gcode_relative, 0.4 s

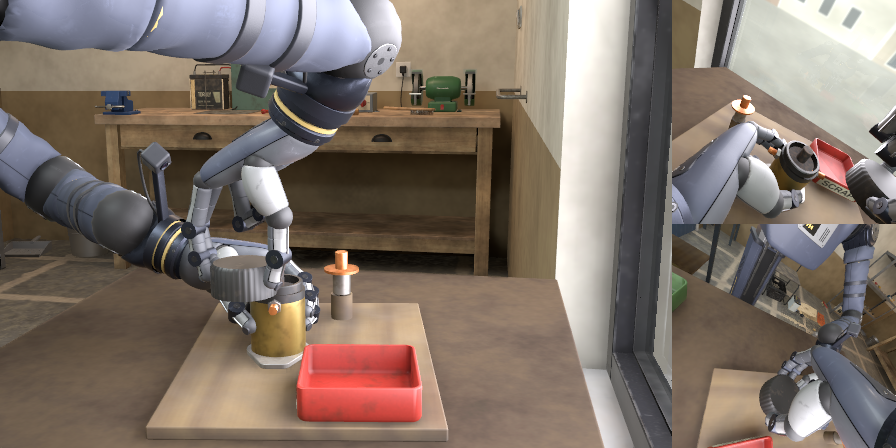R 509 -178 119, 0 0 -100, -74 68 0, 50, tips 15 14 124, 24 78 126, 6 80 125, -10 42 56, -22 42 51. L 553 -98 47, 25 -86 -44, -96 -28 0, 44, tips 15 -14 124, 23 -72 125, 6 -73 126, -10 -43 56, -22 -42 51. Base. Camera 455 -842 294, 20 96 -20, 98 -21 -1

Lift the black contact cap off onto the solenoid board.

T1 G91 G1 X-12.4 Y-22.4 Z-30.0 A0.1 B-0.1 C-15.4 S34.8
T2 G91 G1 X0.0 Y0.0 Z0.0 A0.0 B0.0 C0.0 S29.4
T2 M100 (thumb) 1.1 0.1 -0.1
T2 M100 (index) -0.2 -1.4 0.3
